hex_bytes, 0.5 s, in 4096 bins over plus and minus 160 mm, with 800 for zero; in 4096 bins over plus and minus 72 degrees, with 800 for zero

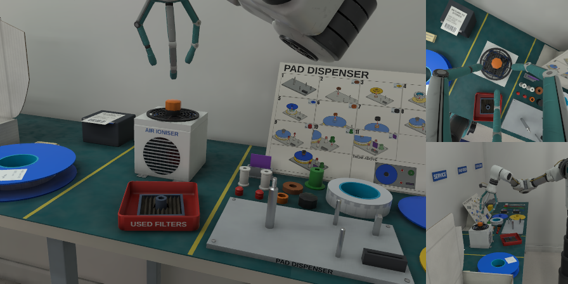R -87 96 818, 3 93 36, 94 9 -32, 75, tips 0 -44 200, 38 22 199, -38 22 200. Base. Camera 362, 2 32 95, 100 -6 0

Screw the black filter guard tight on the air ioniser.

7CB80A7A680D8277EF91F800800800800800800800800800800800800
